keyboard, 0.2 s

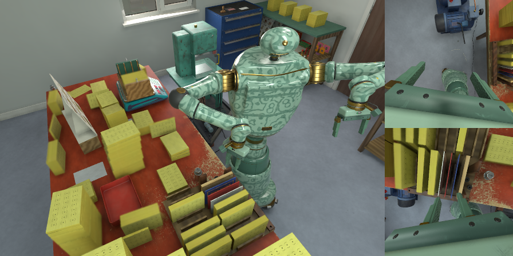R 148 872 683, -10 99 -13, -75 1 66, 38. L 654 744 741, 2 97 -24, -99 0 -10, 110. Base. Camera 1156, -3 68 73, 100 4 0

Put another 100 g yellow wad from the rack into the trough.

R> d2 f28 s28 i2 e6 l2
